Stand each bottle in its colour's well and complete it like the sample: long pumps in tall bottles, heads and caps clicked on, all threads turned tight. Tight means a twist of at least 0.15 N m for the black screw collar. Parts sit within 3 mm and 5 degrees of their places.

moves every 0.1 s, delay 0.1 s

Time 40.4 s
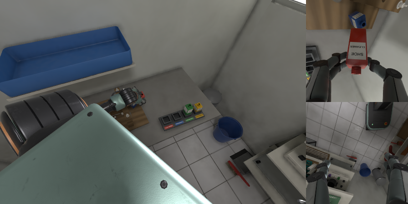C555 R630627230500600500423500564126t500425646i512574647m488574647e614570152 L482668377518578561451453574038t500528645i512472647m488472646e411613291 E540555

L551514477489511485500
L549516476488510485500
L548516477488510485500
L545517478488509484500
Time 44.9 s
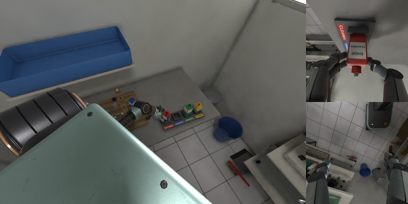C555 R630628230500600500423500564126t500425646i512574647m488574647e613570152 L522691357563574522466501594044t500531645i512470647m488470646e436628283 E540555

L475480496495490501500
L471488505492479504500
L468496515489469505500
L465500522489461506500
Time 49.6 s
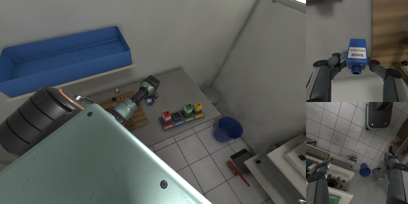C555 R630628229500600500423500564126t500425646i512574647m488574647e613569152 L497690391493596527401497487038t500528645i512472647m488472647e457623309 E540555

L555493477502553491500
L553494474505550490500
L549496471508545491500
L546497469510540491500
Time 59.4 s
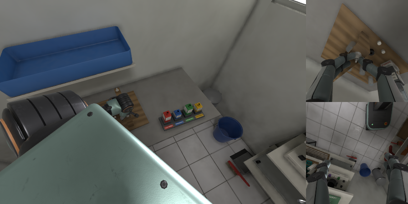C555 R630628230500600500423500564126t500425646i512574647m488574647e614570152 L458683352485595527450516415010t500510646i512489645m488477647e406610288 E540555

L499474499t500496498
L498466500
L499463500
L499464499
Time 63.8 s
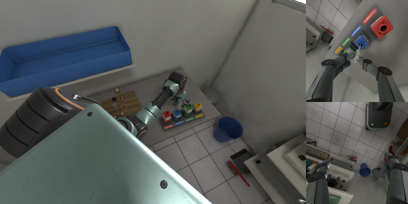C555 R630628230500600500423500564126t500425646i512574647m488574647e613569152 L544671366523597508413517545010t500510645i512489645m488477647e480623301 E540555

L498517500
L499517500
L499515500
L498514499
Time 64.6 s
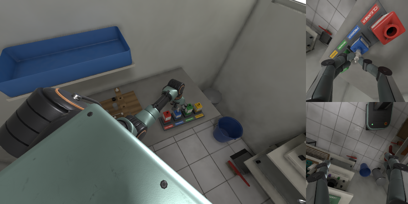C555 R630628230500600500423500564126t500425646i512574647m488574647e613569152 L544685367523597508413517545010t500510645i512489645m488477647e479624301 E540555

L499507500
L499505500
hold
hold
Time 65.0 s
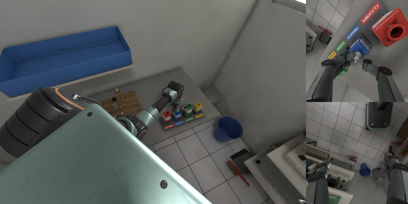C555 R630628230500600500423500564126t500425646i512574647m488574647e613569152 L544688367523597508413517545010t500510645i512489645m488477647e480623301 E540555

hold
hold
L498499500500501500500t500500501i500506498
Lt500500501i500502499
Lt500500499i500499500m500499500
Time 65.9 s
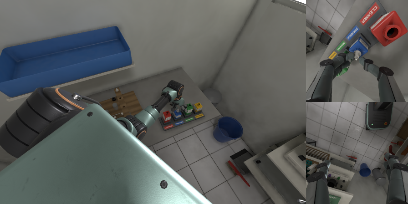C555 R630628230500600500423500564126t500425646i512574647m488574647e613569152 L543685366523597508413517546017t500514645i512486645m488474647e479624300 E540555

L478485497490499497500t500512500m500495500
L463490496483498496500t500509500i500492501m500499500
L450494493479498497500m500504500
L442496488477497497500m500505500
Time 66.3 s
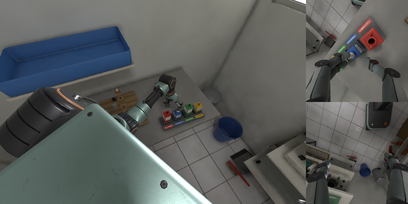C555 R630628230500600500423500564126t500425646i512574647m488574647e613569152 L532679365526596492413527540036t500526645i512476646m488469647e470624304 E540555

L440499483477497498500
L441501480477497499500
L441501478477496499500
L444501479479496499500
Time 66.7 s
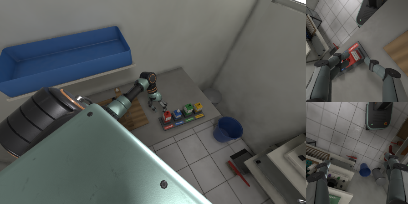C555 R630627230500600500423500564126t500425646i512574647m488574647e614569152 L508679356530588464412540525036t500527645i512475647m488474647e450622310 E540555

L442501479480496500500
L442500480481496501500
L440498480482495502500
L441497483485495503500
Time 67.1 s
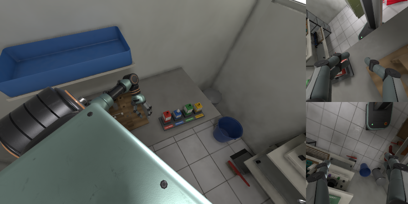C555 R630628230500600500423500564126t500425646i512574647m488574647e613569152 L488679348532577445411544510035t500527645i512475647m488474647e433617312 E540555

L441496486487495504500
L441498489489494505500
L441502492491493507500
L442510496495490510500
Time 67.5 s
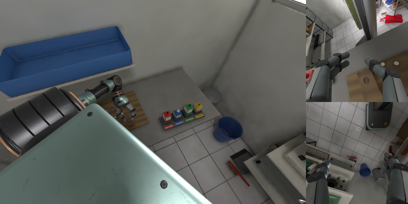C555 R630627230500600500423500564126t500425646i512574647m488574647e614569152 L463678342534567433409540494035t500527645i512475647m488474647e418609312 E540555

L443518500500487513500
L448525506506485515500
L450529511510484518500
L452531516513481520500
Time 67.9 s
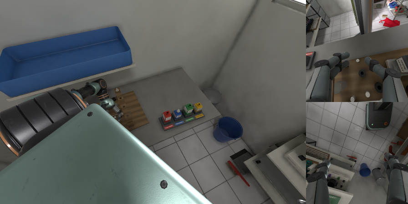C555 R631627229500600500423500564126t500425646i512574647m488574647e614570152 L440685343534571439406524476035t500527645i512475647m488474647e410603311 E540555

L453530519515478521500
L451526516516473523500
L448521510516468524500
L449513503515463523500
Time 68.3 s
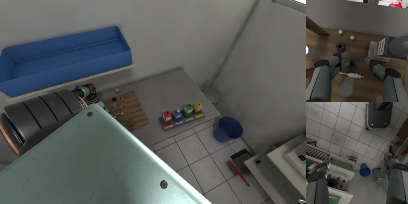C555 R630627229500600500423500564126t500425646i512574647m488574647e614570152 L417699351523592467416501445035t500527645i512475647m488474647e403598308 E540555

L451507498514459522500
L461503495513460517500
L473503493513464512500
L485505493511473507500
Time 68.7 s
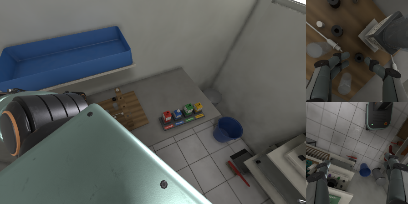C555 R631627230500600500423500564126t500425646i512574647m488574647e614570152 L398703351506600494460497409035t500527645i512475647m488474647e393585303 E540555

L494507495507483504500
L498506498503492502500
hold
L499500499
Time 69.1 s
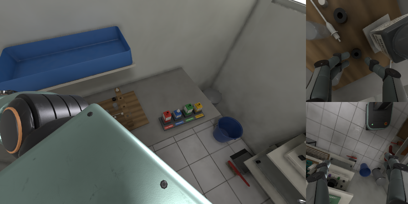C555 R631627230500600500423500564126t500425646i512574647m488574647e614570152 L395705350500600503480503402035t500527645i512475647m488474647e390583300 E540555

hold
hold
L501506499501500499500
L502514499
L503518499
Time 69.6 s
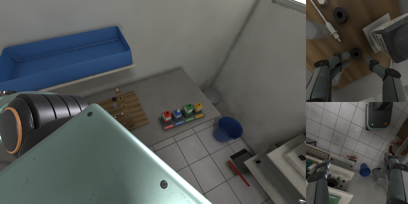C555 R631627230500600500423500564126t500425646i512574647m488574647e614570152 L395705349500600503480503402035t500527645i512475647m488474647e390585299 E540555

L501515500
L500510499
L500504499
hold
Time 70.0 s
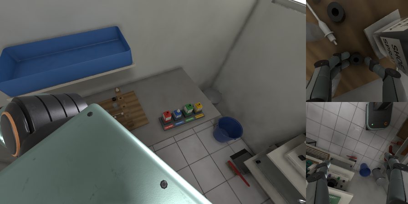C555 R631627230500600500423500564126t500425646i512574647m488574647e614570152 L396713349501600504480504402035t500527645i512475647m488474647e394593296 E540555

hold
Lt500493500i500507500m500507500
Lt500488500i500512500m500512500
Lt500491500i500508500m500509500
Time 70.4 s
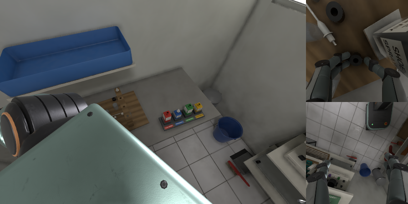C555 R631627230500600500423500564126t500425646i512574647m488574647e614570152 L396713349501600504480504402029t500523646i512478647m488477647e394593296 E540555

Lt500496499i500503499m500503499
Lt500491496i500507497m500507497
Lt500485493i500511495m500511495
L500495500t500485493i500511496
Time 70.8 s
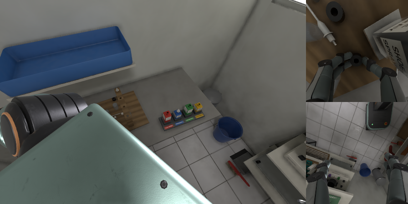C555 R631627230500600500423500564126t500425646i512574647m488574647e614570152 L396713349501600504480504402021t500520645i512481646m488481647e394593296 E540555

L499482499t500484494i500513496m500512496
L499471499
L499470499500501501500
L501475503500503502500
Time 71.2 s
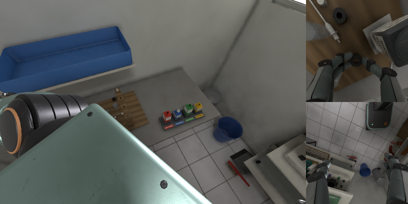C555 R631627230500600500423500564126t500425646i512574647m488574647e614570152 L396705349501600504480504402020t500519645i512482646m488481646e390585299 E540555

L504484513502506506500
L506491526504510510500
L510493540507512513500
L513491549510512515500
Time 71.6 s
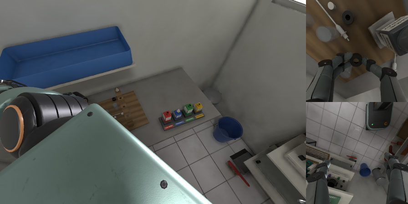C555 R631627230500600500423500564126t500425646i512574647m488574647e614570152 L397699357491599508469505405020t500519645i512482646m488481646e389577305 E540555

L516487554512512516500
L518484557513511517500
L519481555513510517500
L522479554513509517500
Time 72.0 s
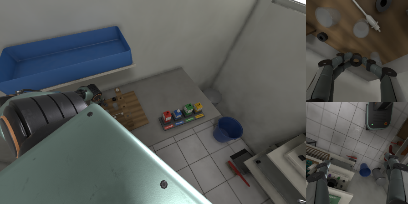C555 R631627230500600500423500564126t500425646i512574647m488574647e614570152 L404694380472592527453511413020t500519645i512482646m488481646e396590305 E540555

L524476553513508516500
L527474548513507516500
L533472545513507517500
L541473537512507517500
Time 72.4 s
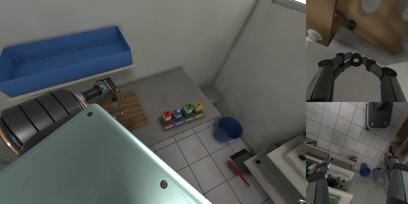C555 R631627229500600500423500564126t500425646i512574647m488574647e614570152 L414683402456577546440513421020t500519645i512482646m488481646e409604308 E540555

L550477526511507514500
L557482513509505510500
L560488499
L561493488500500499500
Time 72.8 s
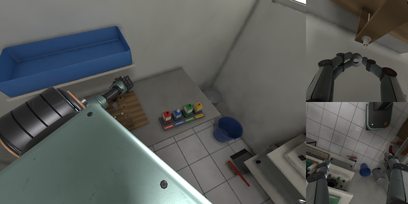C555 R630627229500600500423500564126t500425646i512574647m488574647e614570152 L435674412448562559432512427020t500519645i512482646m488481646e427616310 E540555

L560497480496498495500
L558500476494497492500
L557502474493497490500
L556502473492497489500
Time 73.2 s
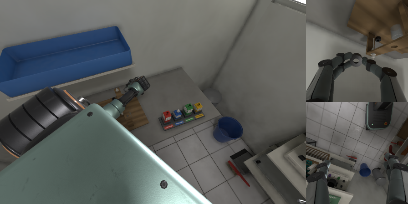C555 R630627230500600500423500564126t500425646i512574647m488574647e613569152 L460674404452569554436513425020t500519645i512482646m488481646e443622307 E540555

L555502471491497488500
L556502470491496488500
L554502469491496488500
L553502469490497488500
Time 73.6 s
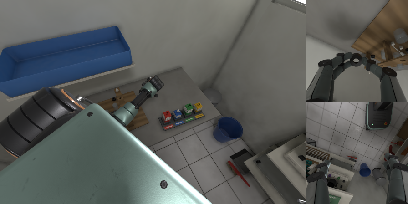C555 R630628229500600500423500564126t500425646i512574647m488574647e613569152 L484675392462582542442514420020t500519645i512482646m488481646e457625304 E540555

L553502470489497487500
L553502470489497487500
L555501471489497487500
L554502472489498488500
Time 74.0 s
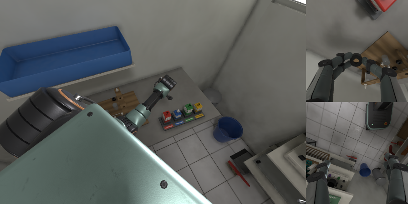C555 R630628230500600500423500564126t500425646i512574647m488574647e613569152 L504676381474592530447512416020t500519645i512482646m488481646e470626301 E540555

L555501474489498488500
L556502476489498487500
L553503480489498488500
L545506484491499489500
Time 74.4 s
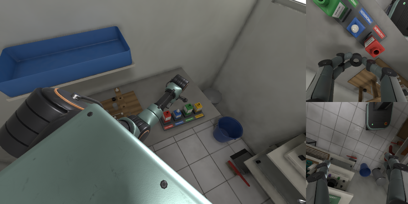C555 R630628230500600500423500564126t500425646i512574647m488574647e613569152 L528677370490598514451508413020t500519645i512482646m488481646e482623300 E540555

L533509489493499492500
L519510494496499495500
L507505498498500497500
hold
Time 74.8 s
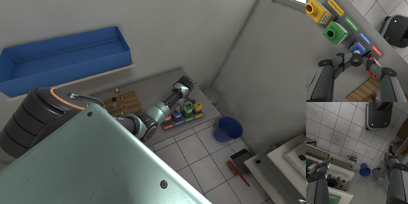C555 R630628230500600500423500564126t500425646i512574647m488574647e613569152 L543681364501600504454504411020t500519645i512482646m488481646e489619303 E540555

hold
hold
hold
hold
L498499500
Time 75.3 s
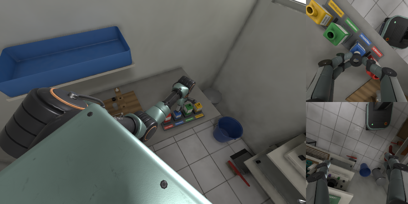C555 R630628230500600500423500564126t500425646i512574647m488574647e613569152 L544681364502600503453504412020t500519645i512482646m488481646e490619303 E540555

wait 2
L498500500
L497501500
L497502500
L498503499
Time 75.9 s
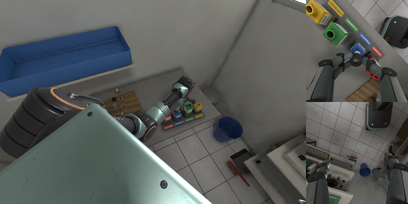C555 R630628230500600500423500564126t500425646i512574647m488574647e613569152 L544682364502600503453504412020t500519645i512482646m488481646e489619303 E540555

L498504499
L498505499
L498505500
L499505500
